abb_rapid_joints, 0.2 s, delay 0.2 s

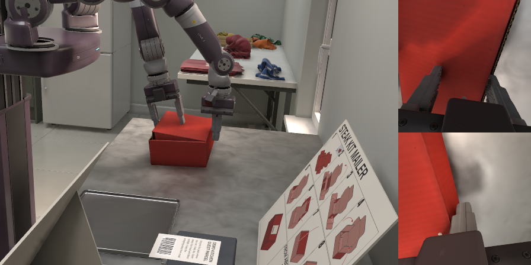R joints -18 70 8 62 0 39 -70, 549 -33 70, 0 0 -100, 100 -4 0, 0. L joints -37 21 68 69 -44 13 -12, 405 -22 96, 27 0 -96, -96 3 -27, 69. Torso joints 806. Base. Camera 611 -1359 526, -8 94 -32, 99 11 6
T_ROB_R: MoveAbsJ [-17.6,70.2,8.1,62.1,0.2,39.1,-70.4], vmax, fine, tool0;
T_ROB_R: g_MoveTo 0.0;
T_ROB_L: MoveAbsJ [-36.7,20.8,67.5,69.1,-44.4,13.2,-12.3], vmax, fine, tool0;
T_ROB_L: g_MoveTo 69.1;
Set_torso [806.1];
Set_base [0.0,0.0,0.0];

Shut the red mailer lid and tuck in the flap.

T_ROB_R: MoveAbsJ [-17.3,70.8,7.6,61.3,0.3,40.0,-70.8], vmax, fine, tool0;
T_ROB_R: g_MoveTo 0.3;
T_ROB_L: MoveAbsJ [-35.7,28.6,60.1,71.9,-38.7,11.5,-18.3], vmax, fine, tool0;
T_ROB_L: g_MoveTo 69.6;
Set_torso [805.0];
Set_base [0.1,0.1,0.0];
